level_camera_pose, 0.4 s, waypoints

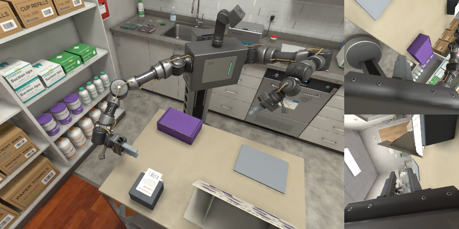R -166 747 465, 90 6 -44, -5 100 2, 28. L 429 689 676, -62 79 -5, -78 -62 -7, 0. Base. Camera 895, 1 72 69, 100 -1 0
R458687366590506456495600502028 L607672419438579495422438493000 B500500500

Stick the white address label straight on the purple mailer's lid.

R457688363590505456495600503028 L607672419438579494422438492000
